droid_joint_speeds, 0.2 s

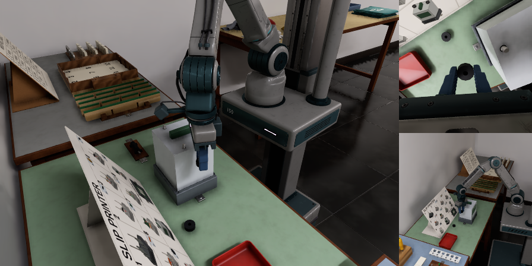R joints 3 33 34 102 -23 52 -109, 524 195 176, 0 0 -100, -50 -87 0, 29. Torso joints 494. Base. Camera 853 615 610, -51 -66 -55, -78 62 -2

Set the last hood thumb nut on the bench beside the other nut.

[-0.55, 0.39, -0.35, -0.09, -0.12, -0.35, 1.03, 1.00, 0.000, 0.000, 0.000, 0.00]
